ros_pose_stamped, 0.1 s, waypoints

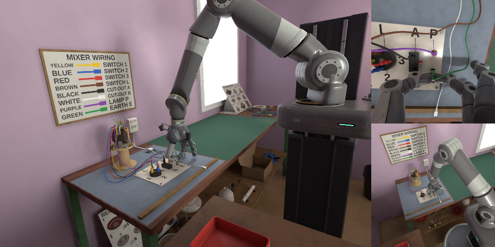R 249 -500 32, -3 -14 -99, -99 -11 5, 3, tips 0 -14 158, 30 96 175, 0 12 161, -30 96 175. Base. Camera 865 135 424, -71 -66 -25, -67 74 -7
pose: {position: {x: 0.2493, y: -0.5002, z: 0.0323}, orientation: {x: 0.744, y: -0.665, z: 0.034, w: 0.064}}
gripper: {position: 0.0028}
thumb: {thumb_x: 0.0000, thumb_y: -0.0142, thumb_z: 0.1577}
index: {index_x: 0.0303, index_y: 0.0957, index_z: 0.1753}
middle: {middle_x: 0.0000, middle_y: 0.0119, middle_z: 0.1605}
ring: {ring_x: -0.0303, ring_y: 0.0957, ring_z: 0.1754}
base: {forward: 0.0000, left: 0.0000, turn_left: 0.000}

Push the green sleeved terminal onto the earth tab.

pose: {position: {x: 0.2493, y: -0.5002, z: 0.0183}, orientation: {x: 0.743, y: -0.664, z: 0.038, w: 0.069}}
gripper: {position: 0.0000}
thumb: {thumb_x: 0.0000, thumb_y: 0.0008, thumb_z: 0.1477}
index: {index_x: 0.0303, index_y: 0.0965, index_z: 0.1749}
middle: {middle_x: 0.0000, middle_y: -0.0121, middle_z: 0.1445}
ring: {ring_x: -0.0303, ring_y: 0.0965, ring_z: 0.1751}
base: {forward: -0.0004, left: -0.0001, turn_left: -0.001}
